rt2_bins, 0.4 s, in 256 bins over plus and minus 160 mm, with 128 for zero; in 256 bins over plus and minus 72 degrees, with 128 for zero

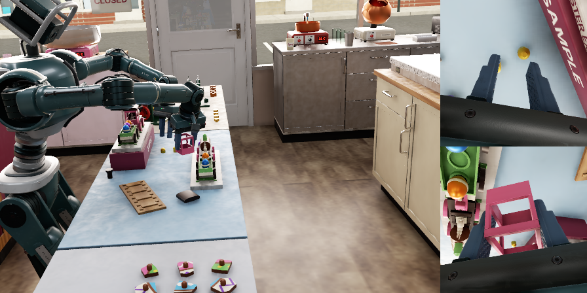R 497 -22 977, -19 33 -93, -88 -48 1, 47. L 404 298 920, -12 -15 -98, -75 67 -1, 33. Base. Camera 591 -1632 1508, 2 95 -32, 100 -3 -5

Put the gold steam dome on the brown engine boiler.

0 167 197 135 128 128 95 154 122 138 124 127 129 123 178 128 128 128
